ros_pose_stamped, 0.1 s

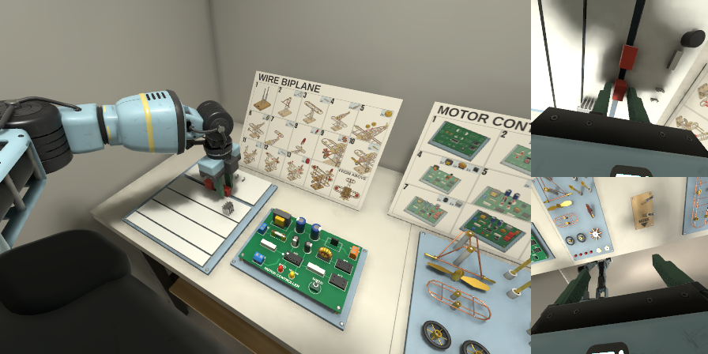R 413 -384 324, 0 0 -100, 0 -100 0, 110. L 529 395 24, 0 0 -100, 100 1 0, 29. Base. Head 31 41. Camera 172 44 492, 64 39 -66, 52 -85 0
right_pose: {position: {x: 0.4134, y: -0.3839, z: 0.3243}, orientation: {x: -1.000, y: 0.000, z: -0.001, w: 0.000}}
right_gripper: {position: 0.1100}
left_pose: {position: {x: 0.5290, y: 0.3948, z: 0.0239}, orientation: {x: 0.703, y: 0.711, z: 0.000, w: 0.002}}
left_gripper: {position: 0.0285}
base: {forward: 0.0000, left: 0.0000, turn_left: 0.000}
head: {pan: 0.548, tilt: 0.720}

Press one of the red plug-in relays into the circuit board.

left_pose: {position: {x: 0.5289, y: 0.3948, z: 0.0193}, orientation: {x: 0.703, y: 0.711, z: 0.001, w: 0.003}}
